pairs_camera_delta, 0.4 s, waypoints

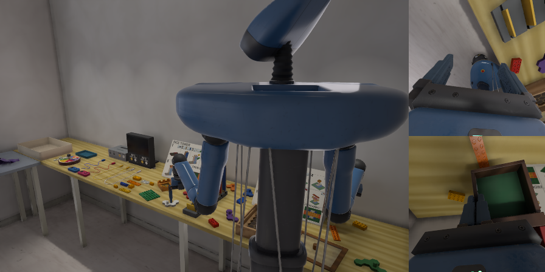R 732 348 1430, 1 90 44, -91 -18 38, 8. L -128 341 1507, 0 96 30, 97 -7 21, 94. Base. Camera 881, -1 -96 -26

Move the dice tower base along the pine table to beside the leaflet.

R: position x=-52 y=-31 z=+17 rotation rx=+8.1 ry=+15.2 rz=+19.3 grip=-8 | L: position x=+0 y=+0 z=+0 | base forward=+0 left=+0 turn_left=+0.0
